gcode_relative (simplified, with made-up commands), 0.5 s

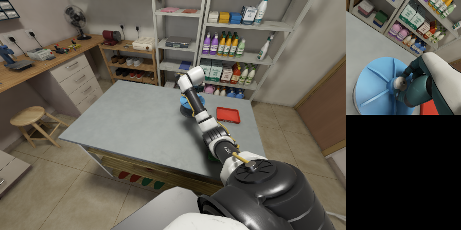R 535 -514 970, -1 -1 -100, 59 -81 0, 13, tips 17 27 124, 15 66 125, 6 44 69, -10 40 61, -21 40 56. Base. Head -33 45. Camera 75 -49 1460, 57 -38 -73, -54 -84 1

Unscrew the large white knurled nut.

G91 G1 X0.6 Y0.9 Z1.2 A0.1 B0.0 C52.0 S0.0
M100 (thumb) -0.7 -1.2 0.7
M100 (middle) 0.1 0.1 -4.8
M100 (ring) 0.2 0.9 -3.9
M100 (little) -0.4 1.1 -2.3
